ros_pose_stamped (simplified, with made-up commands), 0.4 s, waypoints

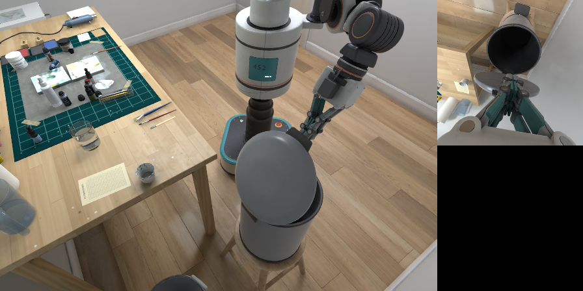R 690 157 249, 31 -32 -89, 71 70 0, 0. Camera 1163 54 729, -62 -17 -76, -21 98 -5
pose: {position: {x: 0.6903, y: 0.1575, z: 0.2488}, orientation: {x: 0.376, y: 0.898, z: -0.090, w: 0.212}}
gripper: {position: 0.0000}

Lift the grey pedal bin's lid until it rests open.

pose: {position: {x: 0.7475, y: 0.1002, z: 0.2895}, orientation: {x: 0.381, y: 0.909, z: -0.067, w: 0.155}}
gripper: {position: 0.0010}
